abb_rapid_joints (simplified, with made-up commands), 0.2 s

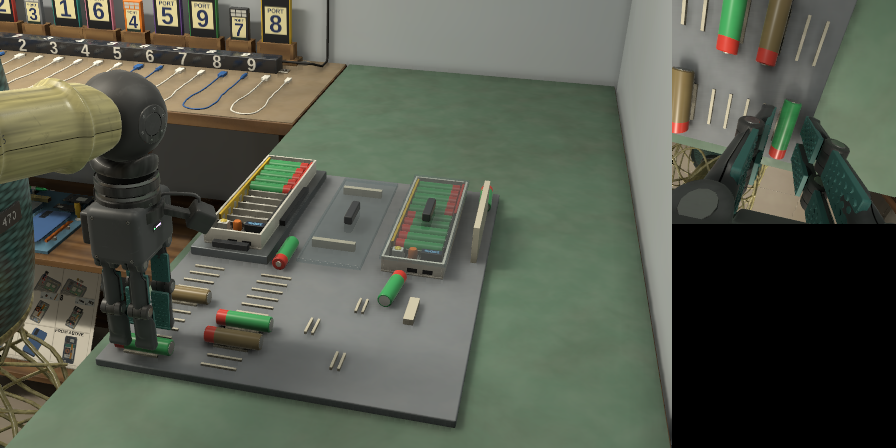R joints 129 57 65 136 -70 -82 -107, 497 -195 48, 0 0 -100, 0 -100 0, 29. Torso joints 457. Camera 879 -876 541, -22 87 -44, 97 25 1
MoveAbsJ [128.6,56.9,64.8,135.8,-69.9,-81.9,-107.1], v10, fine, tool0;
g_MoveTo 28.7;
Set_torso [457.2];

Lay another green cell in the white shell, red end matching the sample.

MoveAbsJ [128.1,56.8,64.2,136.1,-70.9,-81.1,-106.9], v50, fine, tool0;
